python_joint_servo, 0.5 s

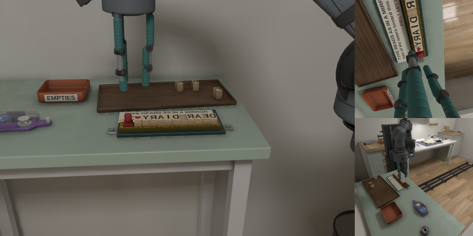R joints -16 61 39 65 -26 90 80, 533 -263 109, 1 0 -100, -49 87 -1, 44. Torso joints 696. Camera 516 408 342, -11 -89 -43, -99 11 2
arm.servo_j([-0.287, 1.056, 0.679, 1.130, -0.457, 1.576, 1.390])
arm.gripper.move(0.044)
torso.move(0.696)

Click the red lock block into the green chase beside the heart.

arm.servo_j([0.072, 0.767, 0.617, 0.915, -0.629, 1.958, 1.150])
